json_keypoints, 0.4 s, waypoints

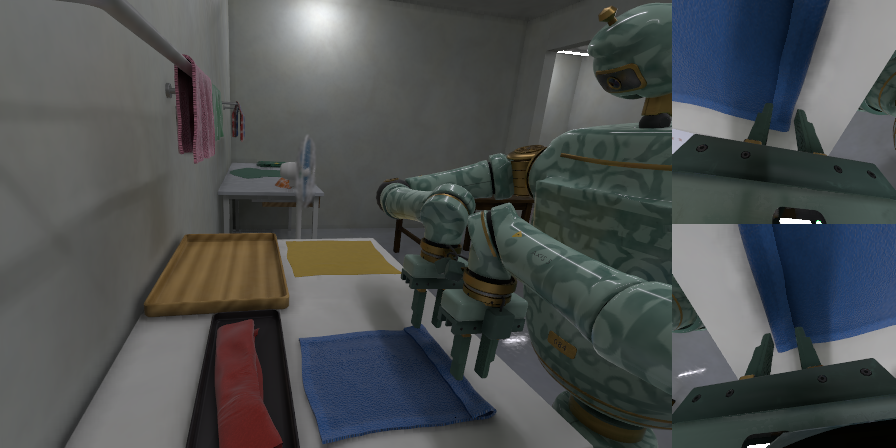R 382 -81 52, 5 0 -100, 100 0 5, 31. L 379 55 49, 4 1 -100, -100 -1 -4, 31. Base. Camera 694 453 386, -23 -94 -26, -97 22 6
{"right": {"points": [375.3, -80.4, 172.2, 356.0, -80.6, 51.1, 407.1, -80.4, 53.7]}, "left": {"points": [373.9, 54.5, 169.4, 353.4, 55.0, 48.4, 404.6, 55.5, 50.6]}, "base": [0.0, 0.0, 0.000]}

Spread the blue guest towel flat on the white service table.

{"right": {"points": [353.9, -83.6, 138.0, 349.3, -84.2, 15.4, 399.7, -83.9, 24.2]}, "left": {"points": [351.8, 56.9, 135.8, 346.1, 57.3, 13.2, 396.7, 57.8, 21.6]}, "base": [0.1, 0.0, 0.000]}
